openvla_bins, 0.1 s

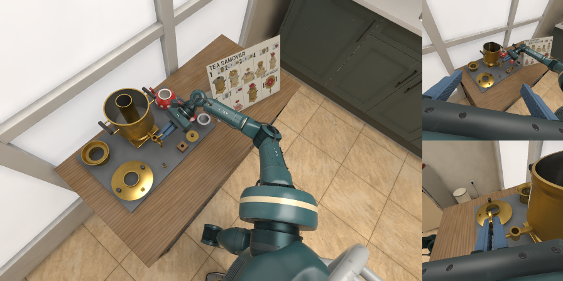R -195 -17 850, -71 70 7, -67 -70 25, 5. L -193 286 295, -19 -60 77, 97 -2 22, 110. Base. Camera 971, 8 -40 -91

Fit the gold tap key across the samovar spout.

125 127 128 128 125 122 1 128 128 128 128 128 128 255 128 128 128
